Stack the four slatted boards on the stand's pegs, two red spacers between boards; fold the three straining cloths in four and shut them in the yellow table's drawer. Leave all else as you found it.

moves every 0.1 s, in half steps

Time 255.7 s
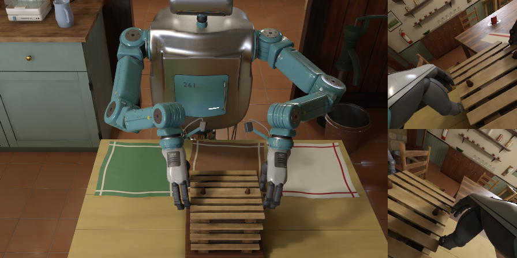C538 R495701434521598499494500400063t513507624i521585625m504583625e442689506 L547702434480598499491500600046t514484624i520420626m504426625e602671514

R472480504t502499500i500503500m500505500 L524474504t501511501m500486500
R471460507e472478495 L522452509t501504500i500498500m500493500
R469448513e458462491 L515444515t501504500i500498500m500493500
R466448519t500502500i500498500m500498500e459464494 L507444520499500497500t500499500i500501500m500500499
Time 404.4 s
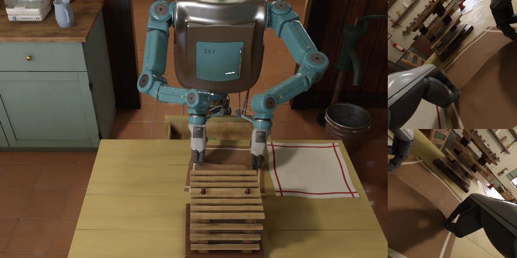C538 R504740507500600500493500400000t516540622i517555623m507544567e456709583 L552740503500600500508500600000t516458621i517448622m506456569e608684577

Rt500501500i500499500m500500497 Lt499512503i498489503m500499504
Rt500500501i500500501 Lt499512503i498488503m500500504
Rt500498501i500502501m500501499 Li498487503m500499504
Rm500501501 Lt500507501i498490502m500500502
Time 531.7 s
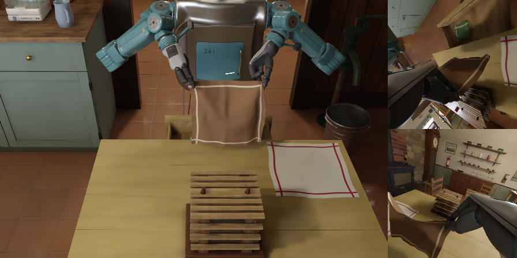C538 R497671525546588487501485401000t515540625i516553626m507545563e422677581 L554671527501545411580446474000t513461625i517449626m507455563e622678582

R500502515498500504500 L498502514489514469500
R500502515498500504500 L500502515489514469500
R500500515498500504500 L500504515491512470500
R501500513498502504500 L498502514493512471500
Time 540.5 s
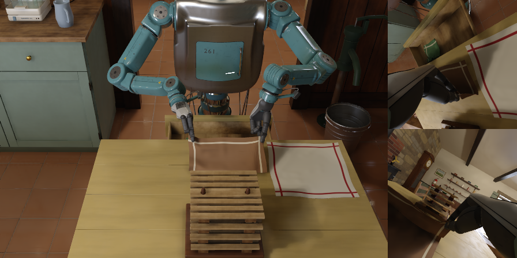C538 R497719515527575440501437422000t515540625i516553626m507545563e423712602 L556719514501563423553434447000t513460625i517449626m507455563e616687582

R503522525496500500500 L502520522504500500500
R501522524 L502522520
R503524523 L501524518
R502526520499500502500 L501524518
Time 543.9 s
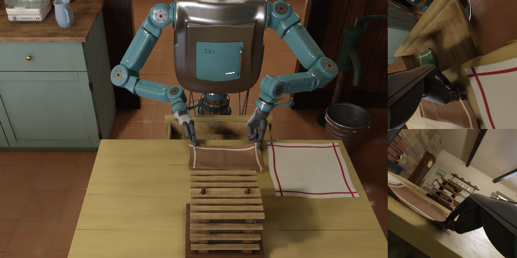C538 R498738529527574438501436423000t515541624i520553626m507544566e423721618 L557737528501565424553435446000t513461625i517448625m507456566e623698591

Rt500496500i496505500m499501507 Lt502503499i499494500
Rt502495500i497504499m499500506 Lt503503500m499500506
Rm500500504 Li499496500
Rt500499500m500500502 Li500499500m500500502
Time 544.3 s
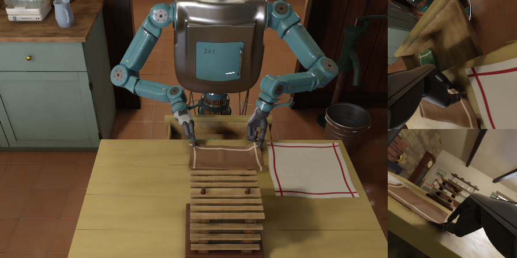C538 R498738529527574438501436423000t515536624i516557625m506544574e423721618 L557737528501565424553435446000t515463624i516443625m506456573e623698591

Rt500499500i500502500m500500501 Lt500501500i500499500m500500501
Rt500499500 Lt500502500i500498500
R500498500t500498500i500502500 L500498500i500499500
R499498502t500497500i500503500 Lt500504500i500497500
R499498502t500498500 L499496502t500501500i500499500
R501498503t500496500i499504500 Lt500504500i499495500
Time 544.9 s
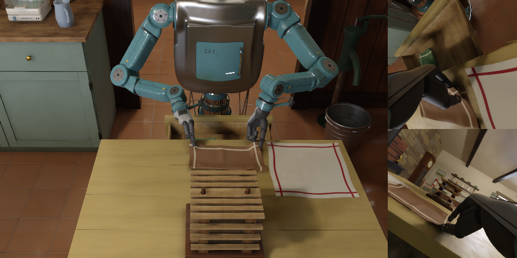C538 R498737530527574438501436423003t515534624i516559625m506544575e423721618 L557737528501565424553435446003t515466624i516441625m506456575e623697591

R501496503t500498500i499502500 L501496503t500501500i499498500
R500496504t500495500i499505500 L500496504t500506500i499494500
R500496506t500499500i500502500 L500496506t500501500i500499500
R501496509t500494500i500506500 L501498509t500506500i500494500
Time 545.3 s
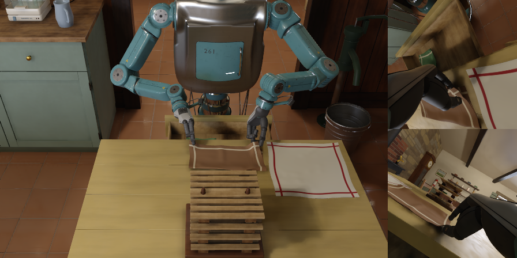C538 R498737531527574438501436423009t515529624i515564625m506544575e422721618 L557736529501565424553435446009t515470624i515436625m506456575e623697591

R500496511t500499500i500502500 L500498511t500501500i500499500
R499496513t500494500i499506500 L499496513t500506500i500494500
R498496514t500499500i499502500 L498494514t500501500i500499500
R499492517t500495500i500505500 L499490517t500505500i499494500
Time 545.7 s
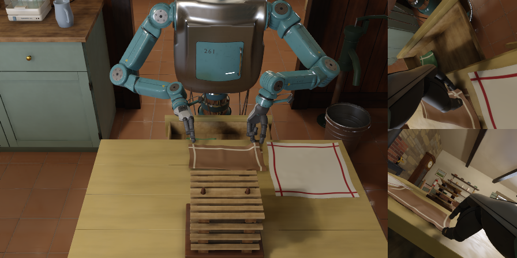C538 R498736533527574438501436423016t515525624i515568625m506544575e421721619 L557735532501564424553435446015t515474624i516432625m506456575e624697592

R500486522t500499500i500501500 L500486522t500501500i499499500
R501482524t500496500i500504500e490494504 L501482524t500505500i499495500
R499482523t500498500i500502500e490492502 L499480523t500501500i500499500
R499482517t500497500i500503500 L499482517t500503500i500497500
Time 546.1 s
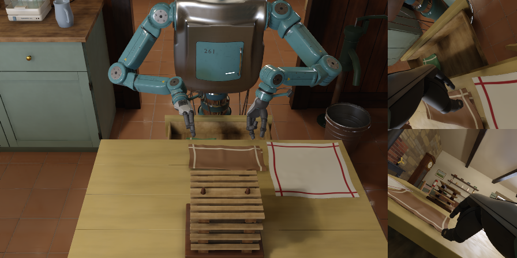C538 R498732538527574438501436424020t515522624i515572625m506544575e419720621 L557732537501564424553435446020t515478624i515429625m506456575e626696593

R501484509 L499484508t500501500i500499500
R501484503500498504500 L499484502503496503500t500502500i500498500
R503484499502496510500 L496484498504494506500
R505484498504492512500 L496486498506494507500
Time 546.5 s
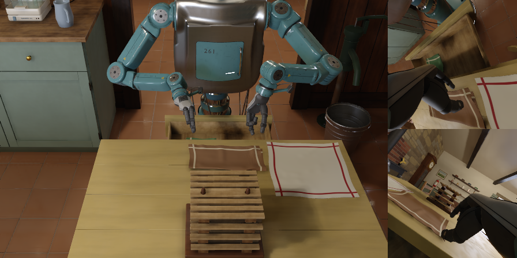C538 R498728539525575439505436423023t515521624i515573625m506544575e419719619 L557728538502566425556437446022t515479624i515427625m506456575e626695592

R505484498503490514500t501499500i500501500 L495486496508492508500
R505484498503490519500 L493486495511488511500t501501500
R505484498503488523500t500499500 L492486494512486514500
R508486497506484528500 L492486492514484514500t500501500
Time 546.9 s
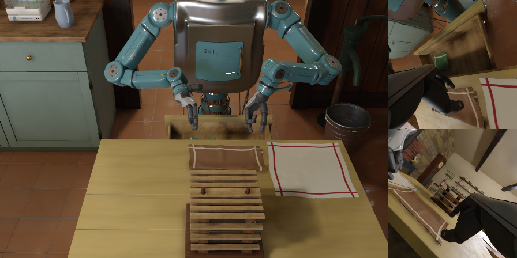C538 R499725539519580443520440423024t515520624i515574625m506544575e418715613 L555725537502571430565446447023t515480624i515427625m506456575e625695591

R509486495507484531500 L491486490515482515500
R509486493507484531500 L490486487515482517500
R509488493507482531500e502464453 L491488485514482519500
R509490495506484526500e502468460 L493490486513484516500
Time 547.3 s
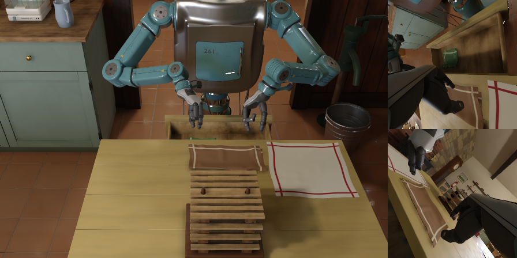C538 R500723538508585448540449424024t515520624i515574625m506544575e418708603 L553723535502578437576458451024t515480624i515427625m506456575e623695590

R506492496503488519500e503478471 L495494491511488511500
R503496499502494512500e502488484 L496496494
L499500497501498503500
L500500500
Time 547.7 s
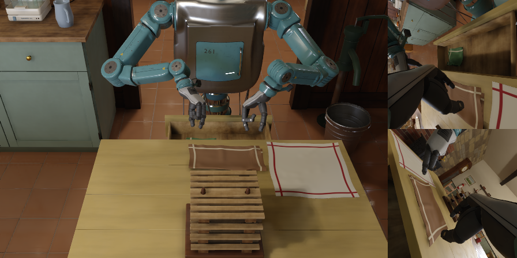C538 R501722538500586450551457426024t515520624i515574625m506544575e418705599 L552722533501582443583467454024t515480624i515427625m506456575e622695589

L500500500500500500500
Li500499500
R503500499501494503500 L499500493504496502500
R507500499501488507500t500499500 L497500481509492504500t500501500
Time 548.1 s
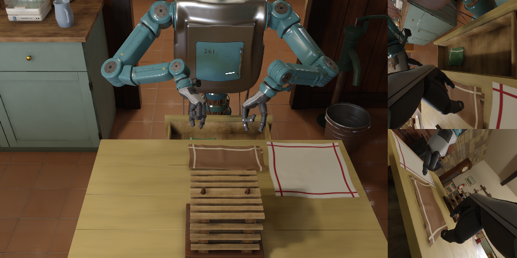C538 R501722538501587450553457426024t515520624i515574625m506544575e418704599 L552722533501583444583468455024t515480624i515426625m506456575e622695589

R510500498502480512500 L494500467515486506500
R513502499503472514500 L492498458520480510500
R516502498505470515500 L489498454521478511500
R519502497505470515500i500501500 L487500453521478511500
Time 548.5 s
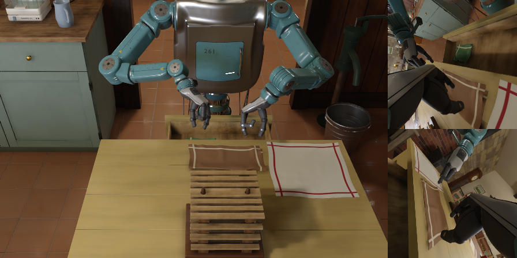C538 R504722537501588452569465437025t515519624i515574625m506544575e417700596 L550722525502590456591480463025t515481624i515426625m506456575e615693584

R519502495505470515500 L485502457520478510500
R522504494505470515500 L484502461516480509500
R522504494505472515500 L482502465515482506500
R522504494505472513500 L481502466515482506500
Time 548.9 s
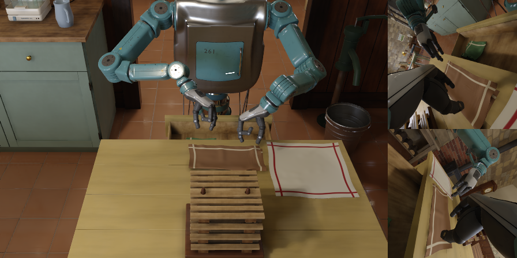C538 R509723536500589455585476453025t515519624i516575625m506544575e419694590 L547723517501595469596490475025t515481624i515426625m506456575e606691579

R524506495505472513500 L480502470512482507500
R526508494506474511500 L478502474510484506500
R525508491504476510500 L479504478509486504500
R525508491504476510500 L477506482507486503500
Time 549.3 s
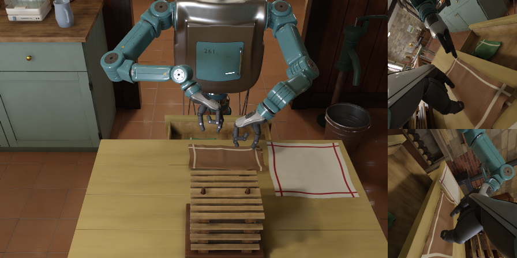C538 R514725535501591458595486471025t515519624i516575625m506544575e423689585 L542723511500598479599497486025t515481624i515426625m506456575e598688576

R526510489505478509500 L474510485506488502500
R530512484505478509500 L471516486506488502500
R532518481507480509500 L469520487506490502500
R533520477507480509500 L466524488506490502500
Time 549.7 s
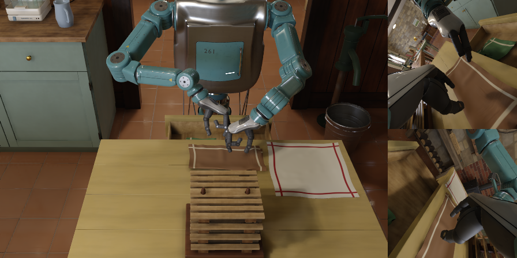C538 R519727532501592462599493485025t515519624i516575625m506544575e430686579 L537726509500599483600499494025t515481624i515426625m506456575e591687574

R532520474506480507500 L465526490504490502500
R533522473504482506500 L464528492502492501500
R529518477505486504500e542492483 L470524494502494501500
R521514485503492503500 L479516498
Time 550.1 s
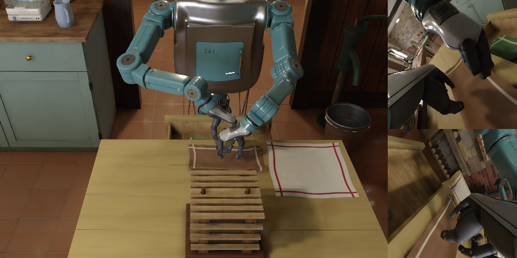C538 R527732527501594467600499500025t515519624i516575625m506544575e440685574 L529732507500599487600500501025t515481624i515426625m506456575e583687574

R510508491501496503500 L489508500
hold
hold
L500500500
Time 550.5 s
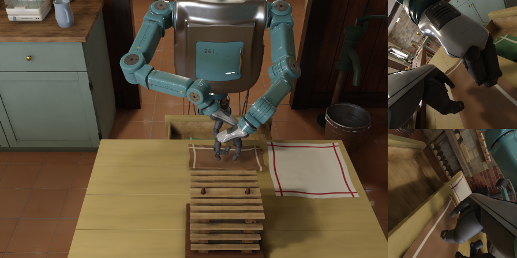C538 R529733525500595467600500501025t515519624i515575625m506544575e443685574 L527734507500599487600500501025t515481624i515426625m506456575e581687574

hold
R500502500 L500502500
R500506500 L498506499
R499510502 L498510499
R497514501 L498514499
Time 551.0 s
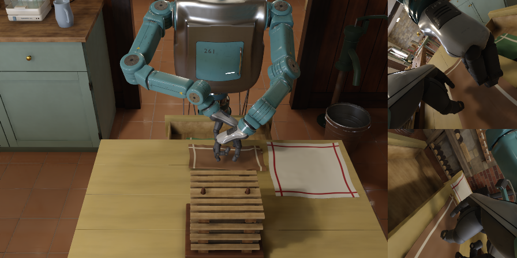C538 R529735526500594467600500501025t515519624i516575625m506544575e443685574 L527735507500599487600500501025t515481624i515426625m506456575e581687574

R497516501 L498516499
R499516502 L498516499
R499514502 L498512499
R499510502 L498508499
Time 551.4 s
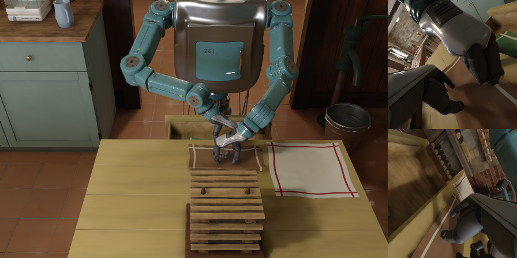C538 R528738526500594467600500501025t515519624i516575625m506544575e442687574 L527738506500599487600500501025t515481624i515426625m506456575e579688574

L498504499
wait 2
L500500500
R501502498 L500502500
R501504498 L500504500
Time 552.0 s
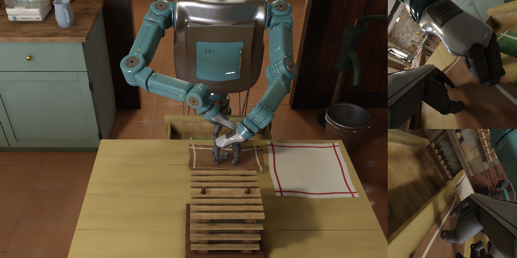C538 R528738526500594467600500501025t515519624i515575625m506544575e443687575 L526739506500599486600500501025t515481624i515426625m506456575e579687574

R501504498 L500504500
R499504497 L500504500
R498506499 L500506500
R500506500 L501506498
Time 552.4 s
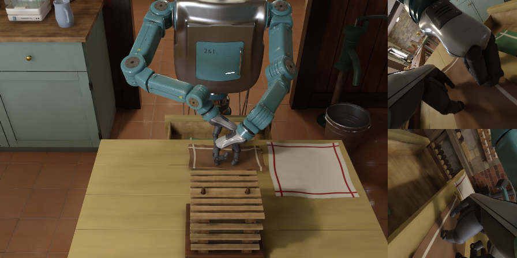C538 R528740525500594467600500501025t515519624i515575625m506544575e443688575 L526740506500599486600500501025t515481624i515426625m506456575e579688574

R501504498 L501506498i500499500
R501504498
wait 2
R501504498 L500506500
hold
R499506497i499500501
hold
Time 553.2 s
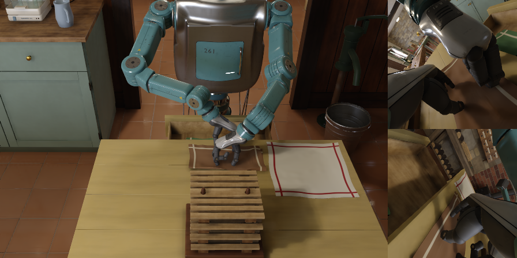C538 R528740525500594467600500501026t515519624i515575625m506544575e443688575 L526740506500599486600500501025t515481624i515426625m506456575e578687574

hold
R500506500t501499500 Li499498500
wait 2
Rt500503500i500494499 Lt500497500i500502500
Rt500505500 Lt500495500i500504500
Li500504500
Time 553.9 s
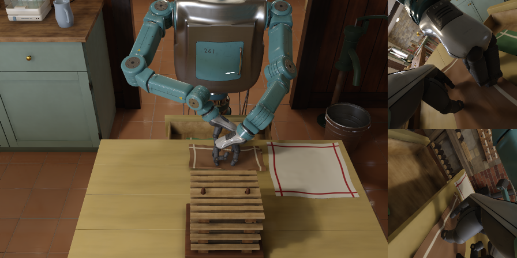C538 R528740525500594467600500501022t514520624i515571625m506544574e443688575 L526740506500599486600500501022t515478624i515427625m506457574e578687574

Rt501505500 Lt500495500i500505500
Rt501504500 L503506499
Ri501496500m500500499 Lt500497499
Rt502511498i502489498m500500497 Lt501490498i502511498m500500497
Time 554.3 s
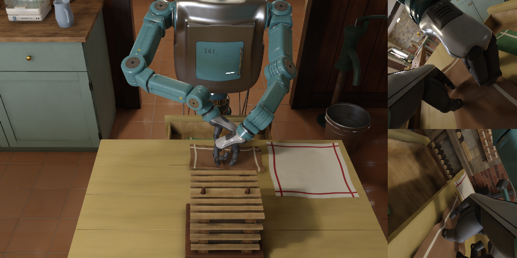C538 R528740525500594467600500501018t514523624i515569625m506544574e443688575 L526740506500599486600501501017t515474624i515429625m506457574e578687574

R500506500t503518496i503482496 Lt501483496i502517496
Rt502517495i502483495m500500497 L502508501t501484496i502517496m500500497
R500506500t502513496i502488496m500500497 Lt501488497i502512497m500500497
Rt501508498i501493498m500500497 Lt501492498i501507498m500500497
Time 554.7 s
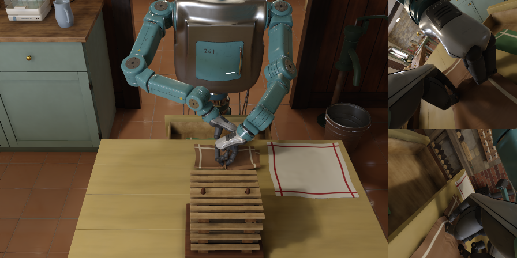C538 R528740525500594467600500501000t516538621i517554622m506544570e443688575 L526740506500599486600500501000t516460621i517445622m506457570e578688574

R500504500m500500497 Lt501493498i501507498m500500497
Rt501508498i501493498m500500497 Lt501492498i501508498m500500497
R498506499t501509497i501491497m500500497 L501506498t501491497m500500497
Rt501510497m500500497 Li501509497m500500497
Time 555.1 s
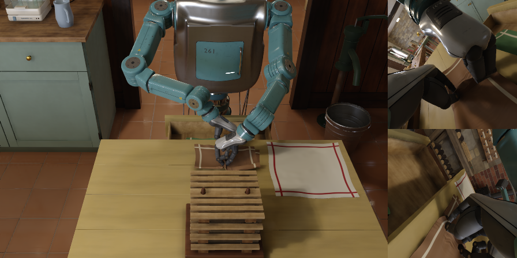C538 R528740525500594467600500501000t516538622i517554623m506544567e443688575 L526740506500599486600500501000t516460622i517445623m506457567e578687574

Rm500500497 Lt501492498i501508498m500500497
L502506501t501491497i501508497m500499498
Rt501510497i501490496m500501498 Lt501489497i502510497m500499498
Lt501488496i502511496
Lm500499499
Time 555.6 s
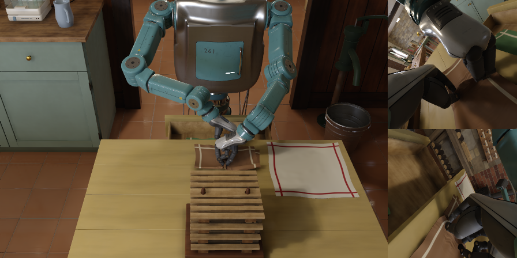C538 R528740525500594467600500501000t515539622i517554623m506545563e443688575 L526740506500599486600500501000t516460622i517446624m506455563e578688574

Rt502511496i502489496 Lt501487495
Li501512495
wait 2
R499506497i502489496
R499500497 L503502499
R498494499i502488496 L503494499
R498484499t501512496 L502484501
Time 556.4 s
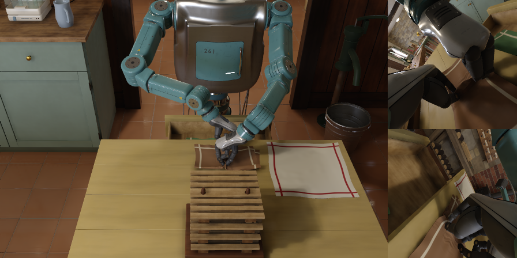C538 R528740525500595467600500501000t516538622i517553623m506545563e443688575 L527740506500599487600500501000t515460622i516446624m506455563e578688574

R497474501 L502474501498498499500
R497470501t502514496i502488495 L504472502i502512495
R498470499 L503472503
R500472500 L502472501
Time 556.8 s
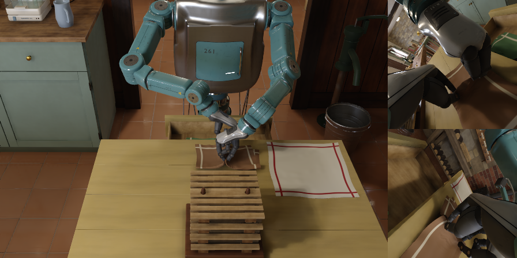C538 R528734525500594467600500501000t516538623i518553624m506545563e442685574 L527734507501599486600500502000t515460622i516446624m506455563e582687574

R499472502t501514495i501486495 L500470500
R500470500i501486494 L500470500
R500472500t501515495 L500472500
R499472502i503486494 L502472501
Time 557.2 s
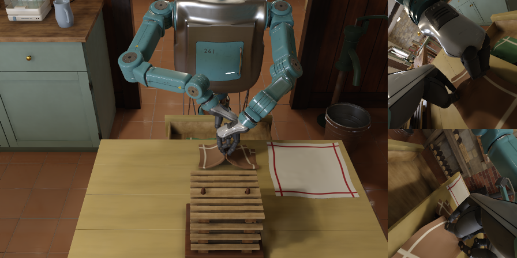C538 R528727525500594467600500501000t515538623i517553624m506545563e441682573 L527727506501599486600500502000t515460622i516446624m506455563e583685573

R499470502 L501472503
R500470500 L499472502
R500472500i501485494 L500472500
R500472500 L502472501
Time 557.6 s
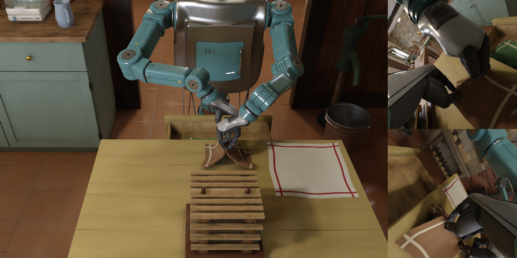C538 R527722525500594467600500501000t516538624i519553625m506545563e441680573 L527722507501599486600500502000t515460622i516446624m506455563e584683573

R499472502t501516494 L502472501
R499472502i503484494 L500472500
R498472499 L499470502
R498472499t502517494i503484493 L499472502
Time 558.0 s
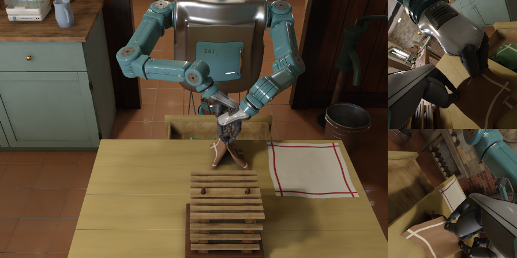C538 R527715526500594467600500501000t515538624i518552625m506545563e441677572 L527715507501599486600500502000t515460622i516446624m506455563e584680572

R500472500i502484493e500480496 L500472500
R499472502t502518493e500478496 L500472500
R499474502 L499474502
R500480500 L499480502
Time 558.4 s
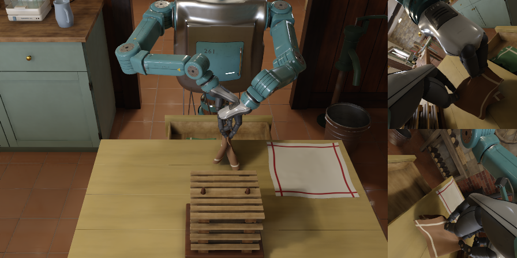C538 R527709526500594467600500501000t515537624i518552625m506545563e440673571 L527709507501599486600500502000t515460622i516446624m506455563e584678571

R500486500 L500486500
hold
L500498500
hold
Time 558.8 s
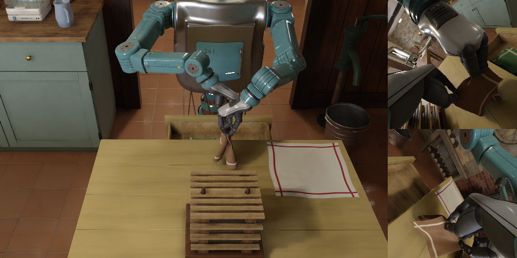C538 R527707526500594467600500501000t516537624i518552625m506545563e441672571 L528707507501599486600500502000t515460622i516446624m506455563e584677571

hold
hold
hold
hold
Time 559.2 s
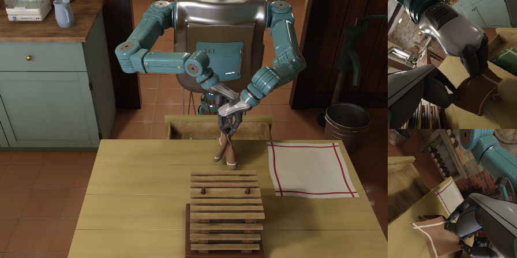C538 R527707526500594467600500501000t515537624i518552625m506545563e440672571 L528707507501599486600500502000t515460622i516446624m506455563e584677571

hold
hold
hold
hold
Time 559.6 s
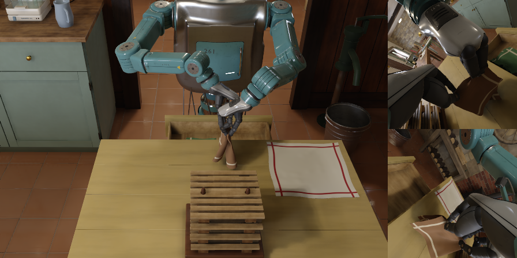C538 R527707526500594467600500501000t515537624i518552625m506545563e440672571 L528707507501599486600500502000t515460622i516446624m506455563e584677571

hold
hold
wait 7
R501496503496500498500 L501492503
R503492508492498499500 L501484507
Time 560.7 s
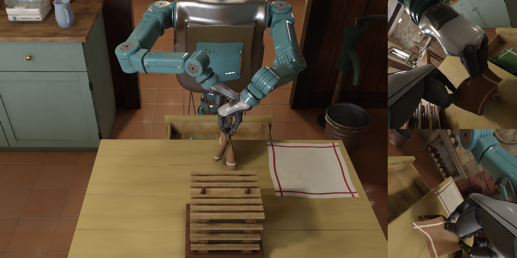C538 R527707526500594466600500501000t515537624i518552625m506545563e440672571 L528706507501599486600500502000t515460622i516446624m506455563e584676571

R504490512487498499500 L501476509
R503488514481500499500 L502472512498500499500
R503490514478500500500 L504470512
R504492512478500500500 L504472512497502501500
